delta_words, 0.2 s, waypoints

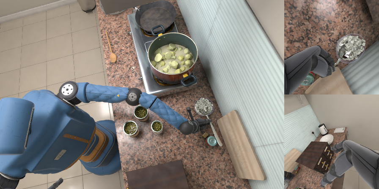R -376 686 -124, 70 60 39, 32 22 -92, 96, tips 17 -13 122, 29 106 124, 6 107 125, -18 107 121. L 247 1037 216, 93 29 21, 31 -95 -3, 0, tips 17 -42 122, 24 -55 123, 6 -53 124, -14 -43 56. Camera 1096, -12 93 36, 99 13 0

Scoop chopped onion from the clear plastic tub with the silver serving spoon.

R away 1 tipaway 0 L right 1 tipaway 0t505472485i499514494m500517490r500500500
